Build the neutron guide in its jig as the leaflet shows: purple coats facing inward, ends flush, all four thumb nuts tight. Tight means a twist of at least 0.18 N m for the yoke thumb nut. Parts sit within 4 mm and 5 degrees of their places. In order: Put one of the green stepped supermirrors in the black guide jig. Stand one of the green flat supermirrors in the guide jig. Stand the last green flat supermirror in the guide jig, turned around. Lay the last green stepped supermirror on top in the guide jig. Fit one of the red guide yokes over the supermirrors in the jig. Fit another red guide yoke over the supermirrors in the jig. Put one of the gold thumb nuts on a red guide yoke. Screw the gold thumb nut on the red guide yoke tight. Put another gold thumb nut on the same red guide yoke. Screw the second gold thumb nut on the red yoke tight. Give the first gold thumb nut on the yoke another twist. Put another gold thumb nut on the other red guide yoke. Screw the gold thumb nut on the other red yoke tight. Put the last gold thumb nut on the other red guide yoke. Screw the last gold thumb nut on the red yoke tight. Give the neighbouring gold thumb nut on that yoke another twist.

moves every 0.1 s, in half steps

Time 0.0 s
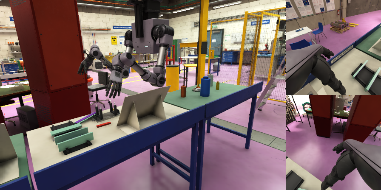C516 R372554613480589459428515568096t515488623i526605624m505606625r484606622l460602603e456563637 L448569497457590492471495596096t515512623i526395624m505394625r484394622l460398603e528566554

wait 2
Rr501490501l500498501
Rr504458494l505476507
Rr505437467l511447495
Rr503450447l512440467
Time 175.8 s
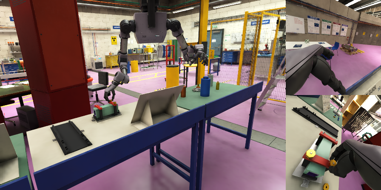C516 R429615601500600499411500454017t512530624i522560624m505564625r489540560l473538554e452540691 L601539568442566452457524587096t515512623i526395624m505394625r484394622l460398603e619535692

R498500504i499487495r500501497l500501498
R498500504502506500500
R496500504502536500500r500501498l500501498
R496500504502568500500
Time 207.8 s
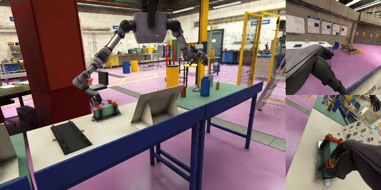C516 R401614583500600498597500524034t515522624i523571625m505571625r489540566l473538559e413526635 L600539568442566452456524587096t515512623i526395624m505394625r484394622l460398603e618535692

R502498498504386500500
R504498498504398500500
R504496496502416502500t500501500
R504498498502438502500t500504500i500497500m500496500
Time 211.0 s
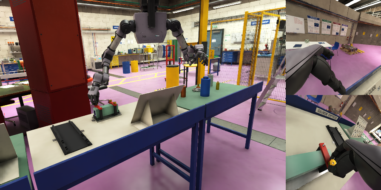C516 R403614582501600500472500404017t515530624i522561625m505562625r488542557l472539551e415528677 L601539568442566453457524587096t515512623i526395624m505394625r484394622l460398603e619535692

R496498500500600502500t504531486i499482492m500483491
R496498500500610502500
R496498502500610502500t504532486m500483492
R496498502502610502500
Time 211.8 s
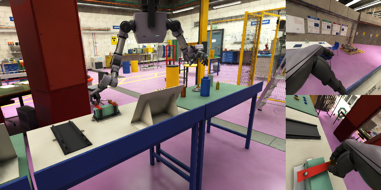C516 R402614582501600499404501526017t515530624i522561625m505562625r488543556l472540551e439544656 L600539568442566452456524587096t515512623i526395624m505394625r484394622l460398603e619535692

R500498504502608500500
R500496504502592500500
R500496502502576500500t502525491i499487495m500487494
R500498502502550500500t500509498i500495499m500495499
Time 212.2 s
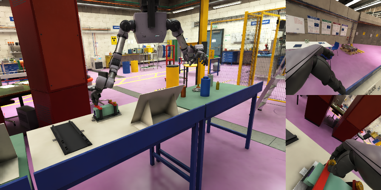C516 R402614582500600499436501577017t515529624i522561625m505562625r488543556l472540551e440542639 L600539568442566452457524587096t515512623i526395624m505394625r484394622l460398603e619535692

R500498502502526500500t500499500i500501500m500501500
R502498502502504500500
R502498500502488500500m500501499
R500500500500466500500t500500499i500501500
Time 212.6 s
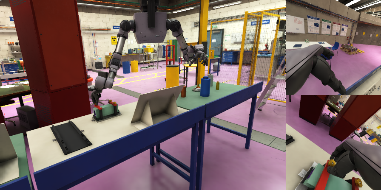C516 R402614582500600500436500577022t516527624i522563625m505564625r488543556l472540551e440542637 L600539568442566453457524587096t515512623i526395624m505394625r484394622l460398603e619535692

R500500500500444500500t500498500i500502500m500503500
R502500502500418500500t500494500i501507500m500507500r500499503l500499502
R502500500498396500500t499495500r500499505l500499504
R500502502498384500500t499497500r500499505l500499504
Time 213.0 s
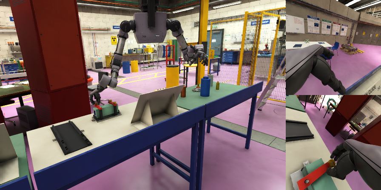C516 R402614582500600500404500528033t515522624i523570625m505570625r488542559l472539554e440544650 L600539568442566453457524587096t515512623i526395624m505394625r484394622l460398603e619535692

R500500500498382500500t500500501r500499505l500499505
R500498498498380500500i500501500r500499505
R500498498498382500500t500501500r500499504l500499503
R500500500498382500500l500499502
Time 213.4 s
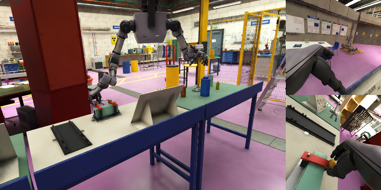C516 R402614582500600501415500448034t515522625i523571625m505571625r489541565l473538558e432540670 L600539568442566453457524587096t515512623i526395624m505394625r484394622l460398603e619535692

R502500502498382498500r500499501
R502498500498392498500
R500496500498400498500
R500496498496410498500
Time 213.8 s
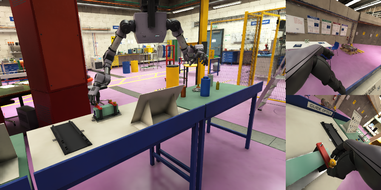C516 R403614582500600501472501404034t515523624i523571625m505571625r489540566l473538559e418530677 L600539568442566453457524587096t515512623i526395624m505394625r484394622l460398603e619535692

R498498500498420498500
R498498500498428498500
R500498500500428498500
R500498500500430498500
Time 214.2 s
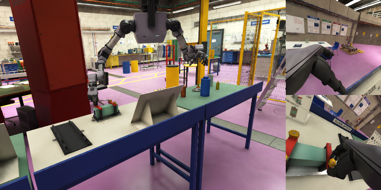C516 R402614582500600500523500403034t515523624i523571625m505571625r489540566l473538559e407522673 L600539568442566453457524587096t515512623i526395624m505394625r484394622l460398603e619535692

R500498498500428498500
R500498498500426498500
R500496498500416498500
R500496498500402498500
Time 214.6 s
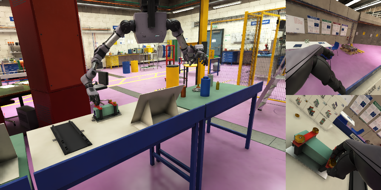C516 R402615583499600500572501430034t515522624i523571625m505571625r489540566l473538559e402518662 L600539568442566453457524587096t515512623i526395624m505394625r484394622l460398603e619535692

R500494498500392498500
R502498500500388498500
R500498500500382498500
R500498498502384500500
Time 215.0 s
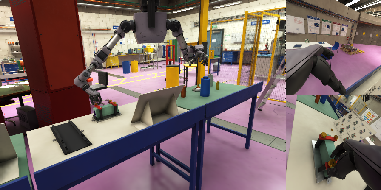C516 R402614583500600498600500502034t515522624i523571625m505571625r489540566l473538559e409524643 L600539568442566452456524587096t515512623i526395624m505394625r484394622l460398603e618535692

R500498498502384500500
R502498498504386500500
R502498498504398502500
R502498498502414502500
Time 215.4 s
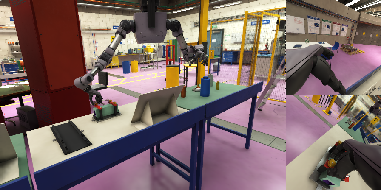C516 R402614582501600499571500570034t515522624i523571625m505571625r489540566l473538559e423528623 L600539568442566452456524587096t515512623i526395624m505394625r484394622l460398603e618535692

R500500502502436502500t500504500i500496500m500497500
R500500500502456502500m500496500
R500502498502472502500t500504500i500496500m500496500
R500500498500484502500t500504500i500495500m500496500
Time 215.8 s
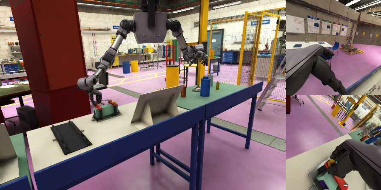C516 R402614582501600500548500587025t515526624i522567625m505567625r489540566l473538559e429530620 L600539568442566453457524587096t515512623i526395624m505394625r484394622l460398603e619535692

R500500500500492500500t500504500m500496500
Rt500504500i500495500m500496500
Rt500499500i500501500m500496500
Rm500496500
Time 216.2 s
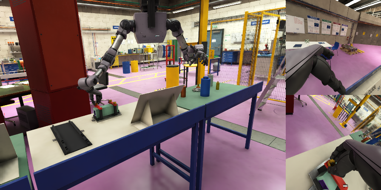C516 R402614582501600500547500589022t514527625i522565626m505563625r489540566l473538559e429530620 L600539568442566453457524587096t515512623i526395624m505394625r484394622l460398603e619535692

Rt501511497i500494498m500497498
R500500500500516500500t502522494i499488497m500493497r500500497l500500497
R500500500500540500500t502520494i499490497m500494497
R500500500500568500500t503522493i499489497m500493497r500500497
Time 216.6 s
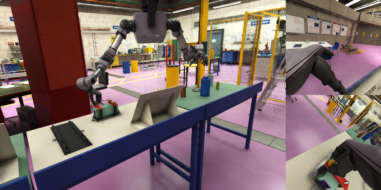C516 R402614582500600500561500579018t513529624i522563625m505562625r489540563l473538557e427529620 L600539568442566453457524587096t515512623i526395624m505394625r484394622l460398603e619535692

R500500502500592500500t504525491i499487496m500491496r500500497l500500498
R500500502500608500500t505528489i499486495m500489495l500500498
R500500502500612500500t505531487i499484494m500487494r500500497l500500498
R500500500500610498500t506534485i498482493m500486493r500501497l500501498
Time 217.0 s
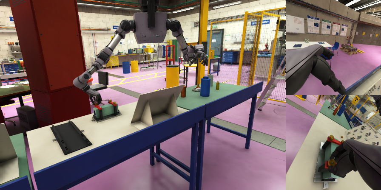C516 R402614582499600501599501517017t513530624i522563625m505562624r489540560l473538554e416527632 L600539568442566453457524587096t515512623i526395624m505394625r484394622l460398603e619535692

R500500500498612498500i498481493l500501498
R500500500498612498500t507534485r500501498l500501498
R502498500498610500500r500501498l500501498
R502500500498604500500
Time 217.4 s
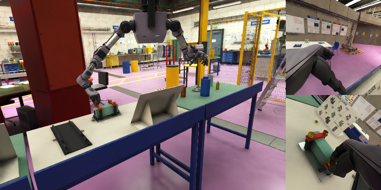C516 R402614582500600501582501443017t514530624i522563625m505562624r488541557l472539552e404521653 L600539568442566453457524587096t515512623i526395624m505394625r484394622l460398603e619535692

R502500502498598500500
R500500500498588500500r500501499l500501499
R500500500498580500500
R500500500498574502500
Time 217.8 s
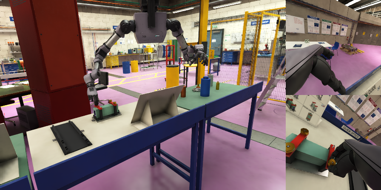C516 R402614582501600501535501406017t514531624i522563625m505562624r488543556l472540551e403519668 L601539568442566453457524587096t515512623i526395624m505394625r484394622l460398603e619535692

R500500500498568502500
R502500500498570502500
R502500498498570502500
R502500498498572502500
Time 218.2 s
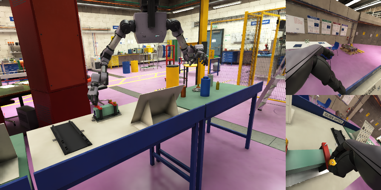C516 R402614582501600501486501401017t514531624i522563625m505562624r488543556l472540551e412526676 L600539568442566453457524587096t515512623i526395624m505394625r484394622l460398603e619535692

R500500498498582502500
R500500498500594502500
R500500498500606502500
R498498498500610502500
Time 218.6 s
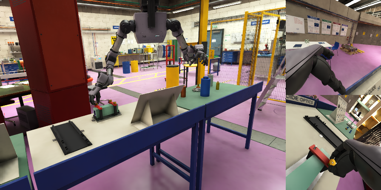C516 R402614582502600500427501431017t514530624i522563625m505561624r488543556l472540551e424534676 L600539568442566452457524587096t515512623i526395624m505394625r484394622l460398603e619535692

R498498498502612502500
R498498498502610502500
R498498498502610502500
R498498498502612502500
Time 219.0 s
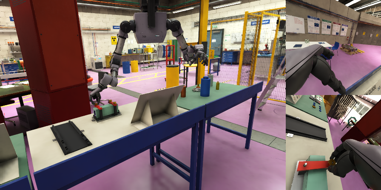C516 R402614582501600499400501502017t514530624i522563625m505561624r488543556l472540551e436542663 L601539568442566452456524587096t515512623i526395624m505394625r484394622l460398603e619535692

R498498500504612502500
R498498500504610500500t508534484i498481492m500487494
R498498500504596500500
R498498500502580500500t506530488i499483494m500489496
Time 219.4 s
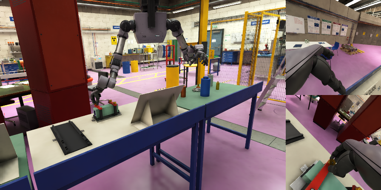C516 R402615582500600499427501568017t515530624i522563625m505561624r488543556l472540551e440543643 L600539568442566452456524587096t515512623i526395624m505394625r484394622l460398603e619535692

R498498500502554500500t502513496i499493498m500495498
R498498500502530500500t499500500i500500501m500501500
R498498500502508500500t499500500i500501500
R498498500502494498500t500500499
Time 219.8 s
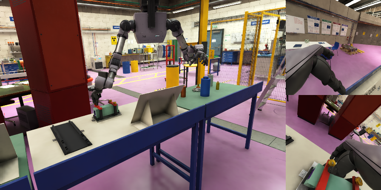C516 R402614582500600500440500580021t513527624i522564626m505563625r488543556l472540551e440541636 L600539568442566453457524587096t515512623i526395624m505394625r484394622l460398603e619535692

R498500500500472498500t501500499i500501499m500501499
R500500500500450500500t501499500i500502500m500502500
R500500500500422500500t501495500i501505500m500507500r500499502l500499502
R502500500500398500500t501494500i501506500m500508500r500499505l500499504
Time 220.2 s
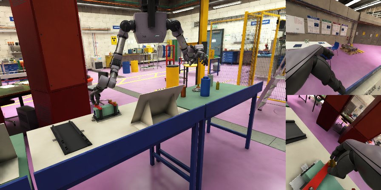C516 R402614582501600500413500549029t514524624i522568625m505568624r488542557l472540552e440543644 L600539568442566453457524587096t515512623i526395624m505394625r484394622l460398603e619535692

R500500502498386500500t501496500m500506501r500497506l500499504
R502502502498384500500t500499500i500502500m500501501r500498506l500499505
R500500500498384500500t500501500r500499505l500499504
R500500498498386500500m500499500r500500504l500499504
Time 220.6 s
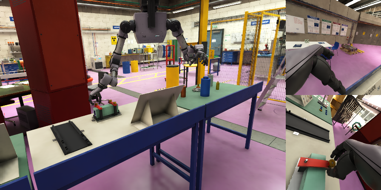C516 R402614582500600501405501470034t515522624i523571625m505571625r489540564l473538558e435542665 L600539568442566453457524587096t515512623i526395624m505394625r484394622l460398603e619535692

R500498500498384500500
R502498502498382500500
R502498502498388498500
R500500500498400498500
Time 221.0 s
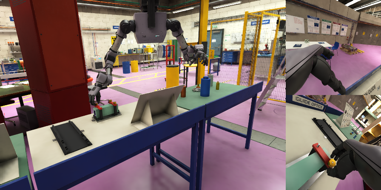C516 R402614582499600501454501411034t515522624i523571625m505571625r489540566l473538559e422533677 L600539568442566453457524587096t515512623i526395624m505394625r484394622l460398603e619535692

R500498498498412498500
R498498500498418498500
R498498500498426498500
R498500500500430498500
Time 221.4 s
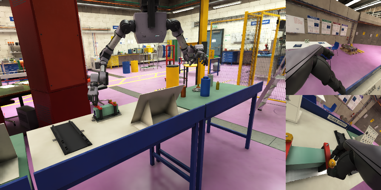C516 R402615582499600500509500400033t515522624i523571625m505571625r489540566l473538559e411525675 L600539568442566453457524587096t515512623i526395624m505394625r484394622l460398603e619535692

R500500500502432498500
R500498500500430498500
R500496500500428498500
R500498500502420498500
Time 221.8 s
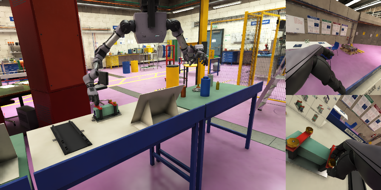C516 R402615583499600500556501417033t515522624i523571625m505571625r489540566l473538559e402518666 L600539568442566453457524587096t515512623i526395624m505394625r484394622l460398603e619535692

R500496498502406498500
R502496496500394496500
R502496498500386496500
R502498500502396498500
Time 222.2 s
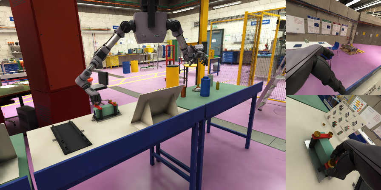C516 R402614582500600499597500477033t515522624i523571625m505571625r489540566l473538559e406522649 L600539568442566452456524587096t515512623i526395624m505394625r484394622l460398603e619535692

R502498500502412498500
R502498500504434498500t500502500i500497500m500497500
R502500500504454500500t500504500i500495500m500495500
R500500500502470500500
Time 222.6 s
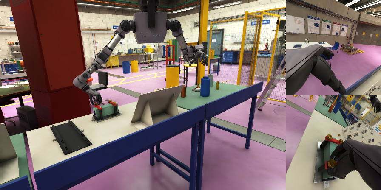C516 R402615583500600499598500520027t515525624i522568625m505567625r489540566l473538559e414526634 L600539568442566452457524587096t515512623i526395624m505394625r484394622l460398603e619535692

R500500500502482500500t500503500i500495500m500495500
R500500500502490500500t500503500i500495500m500495500
Ri500495500m500495500
R500500500500498500500t500498501i500495500m500500499
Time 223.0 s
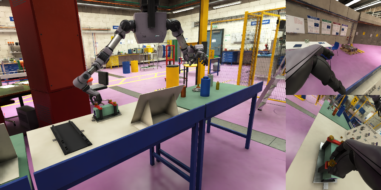C516 R402614583501600500597499526021t515527624i522563626m505563626r489540566l473538559e416527631 L600539568442566453457524587096t515512623i526395624m505394625r484394622l460398603e619535692

Rt501506499i500497499m500497499
Rt502520494i499491497m500491496r500501498l500500498
R498500500500514500500t502526491i499488495m500487495r500500497
R500500500500536500500t502524492r500500497l500500497
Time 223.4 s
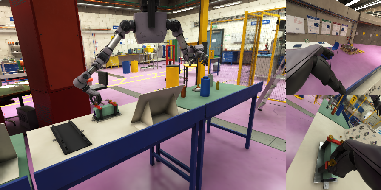C516 R402615583501600500598499520018t515529624i522561625m505562625r489540564l473538558e415527632 L600539568442566453457524587096t515512623i526395624m505394625r484394622l460398603e619535692

R500500500500562502500t502524492i499486496m500487495r500500497
R500498498500584500500t503527490i499485495m500485494r500500497l500500498
R500498498500600500500t504530488i499483494m500483493r500500497l500500498
R498500498500606500500t504534485i499482492m500482491r500500497l500500498
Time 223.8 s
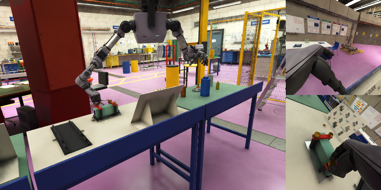C516 R403615582500600501592501460017t515529624i522561625m505562625r489540560l473538555e406523648 L601539568442566453457524587096t515512623i526395624m505394625r484394622l460398603e619535692

R498500498498604500500r500501497l500501498
R498500500498596500500l500501498
R496500500498590500500i499483493r500501498l500501498
R496500500498580500500
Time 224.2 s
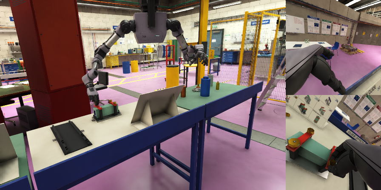C516 R403615582501600501547501412017t515530624i522561625m505562625r488541557l473539552e402518664 L601539568442566453457524587096t515512623i526395624m505394625r484394622l460398603e619535692

R498500500498574502500
R498500500500570502500r500502499l500501499
R498500500498570502500
R498500500498568502500
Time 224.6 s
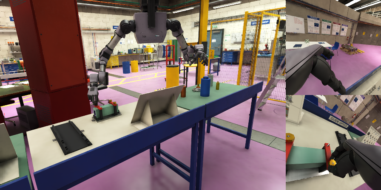C516 R403615582501600500500500400017t515530624i522561625m505562625r488543556l472540551e410524675 L601539568442566453457524587096t515512623i526395624m505394625r484394622l460398603e619535692

R498500500500574502500
R498500500500584500500
R498500500500596502500
R496500502500604502500
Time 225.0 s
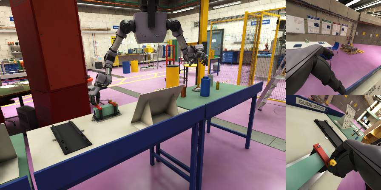C516 R403615582501600500443500418017t515530624i522561625m505562625r488543556l472540551e421532677 L600539568442566452457524587096t515512623i526395624m505394625r484394622l460398603e619535692

R496500502500606502500
R496500502500608502500
R498498502502608500500
R498498502502606500500
